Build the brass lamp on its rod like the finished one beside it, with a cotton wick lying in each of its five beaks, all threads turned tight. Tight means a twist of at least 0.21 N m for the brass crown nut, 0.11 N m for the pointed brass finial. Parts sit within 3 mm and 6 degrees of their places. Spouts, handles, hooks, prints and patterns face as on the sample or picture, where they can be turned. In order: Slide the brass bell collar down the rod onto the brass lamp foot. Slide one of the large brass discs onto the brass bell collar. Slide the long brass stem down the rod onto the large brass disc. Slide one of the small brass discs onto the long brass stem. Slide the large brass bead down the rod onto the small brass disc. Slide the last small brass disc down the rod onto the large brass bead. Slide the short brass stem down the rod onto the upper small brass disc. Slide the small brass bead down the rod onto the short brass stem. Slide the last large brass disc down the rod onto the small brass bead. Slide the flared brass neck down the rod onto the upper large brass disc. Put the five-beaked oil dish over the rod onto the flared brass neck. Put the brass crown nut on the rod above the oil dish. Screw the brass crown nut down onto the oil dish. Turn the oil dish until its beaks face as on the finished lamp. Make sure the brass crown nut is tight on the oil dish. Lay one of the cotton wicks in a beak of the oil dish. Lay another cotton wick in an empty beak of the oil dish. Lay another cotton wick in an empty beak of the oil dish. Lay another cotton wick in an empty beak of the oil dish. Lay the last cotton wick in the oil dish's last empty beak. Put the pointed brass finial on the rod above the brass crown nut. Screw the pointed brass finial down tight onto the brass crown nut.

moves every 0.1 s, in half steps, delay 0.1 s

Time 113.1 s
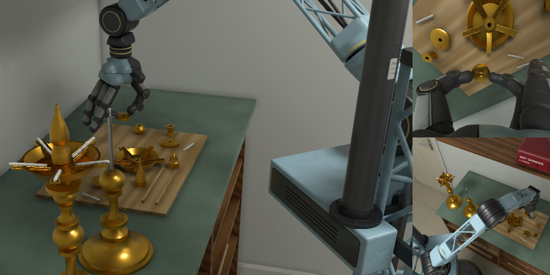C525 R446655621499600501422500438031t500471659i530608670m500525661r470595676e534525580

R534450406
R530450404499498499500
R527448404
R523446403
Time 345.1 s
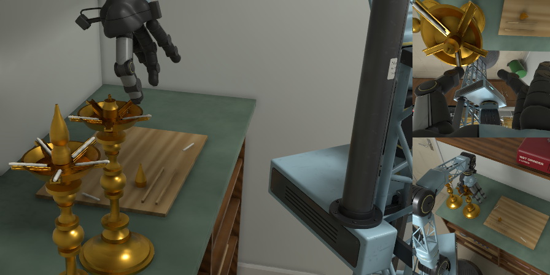C525 R472592518522597494527500596067t500453673i530621660m500543674r470625657e564482511

R490496588501530504500t500511485m500490486
R489508595503534506500t500510489m500490490
R490528593503536506500m500490495
R490546588504536504500t500504498m500490499
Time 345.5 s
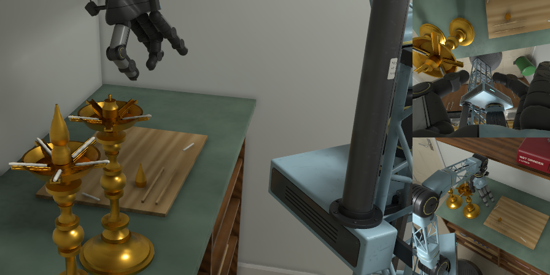C525 R470594537517598490549500587041t500466658i530621660m500531660r470625657e562483515

R490564582504536504500t500503500m500490500
R489574575504536504500t500503501m500495500
R489582572504536504500t500505502m500495500
R483584569506536506500t500506501m500496500
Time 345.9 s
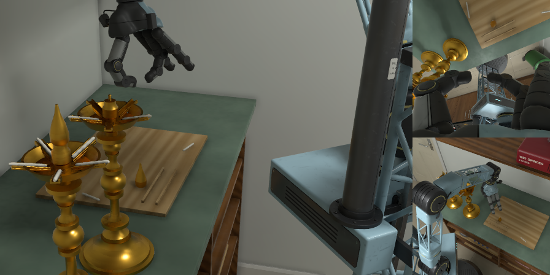C525 R467607551513598488568500573030t500469657i530621660m500522660r470625657e556486520

R475584569507536504500
R465582565507536504500t500504500e436536523
R452578560507536504500t500504500e429542522
R443574559507536504500t500504500
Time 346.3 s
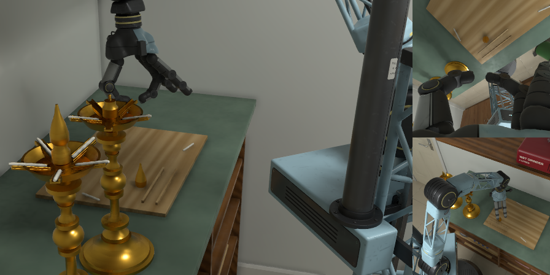C525 R459626567507599489587499549020t500475658i530621660m500519660r470625657e539495527

R434570556507536504500t500500499m500499499
R429568553506534503500t500501498i500502498m500496498r500498502
R426564550506534503500t500501500i500504497m500500501r500500499
R424564548507534504500t500501500m500499500r500500499
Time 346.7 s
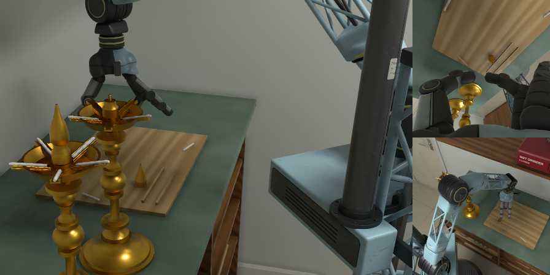C525 R445641579504600492597499525017t500477657i530621661m500517659r470624658e523507532

R424564551507534504500t500503499i500502498m500498499r500499501
R424564551506534503500t500502500i500502498m500501500r500505496
R424564551506534503500r500505496
R426562550507534502500
